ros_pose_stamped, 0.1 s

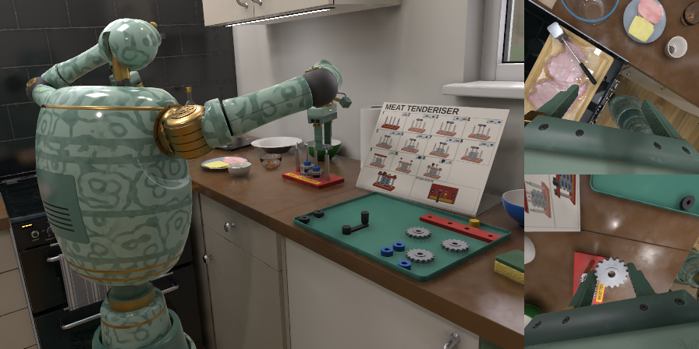R 555 -292 153, -1 0 -100, -99 -12 1, 54. L 336 330 284, 29 0 -96, 0 -100 0, 110. Base. Camera -594 -989 446, 74 61 -27, 62 -78 -6
right_pose: {position: {x: 0.5551, y: -0.2915, z: 0.1534}, orientation: {x: 0.747, y: -0.664, z: -0.004, w: 0.004}}
right_gripper: {position: 0.0537}
left_pose: {position: {x: 0.3361, y: 0.3301, z: 0.2839}, orientation: {x: 0.989, y: 0.000, z: 0.148, w: 0.000}}
left_gripper: {position: 0.1100}
base: {forward: 0.0000, left: 0.0000, turn_left: 0.000}

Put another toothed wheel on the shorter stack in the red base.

right_pose: {position: {x: 0.5944, y: -0.2529, z: 0.1591}, orientation: {x: 0.773, y: -0.634, z: -0.003, w: 0.000}}
right_gripper: {position: 0.0479}
left_pose: {position: {x: 0.3360, y: 0.3302, z: 0.2840}, orientation: {x: 0.989, y: 0.000, z: 0.148, w: 0.001}}
base: {forward: 0.0001, left: 0.0001, turn_left: 0.000}
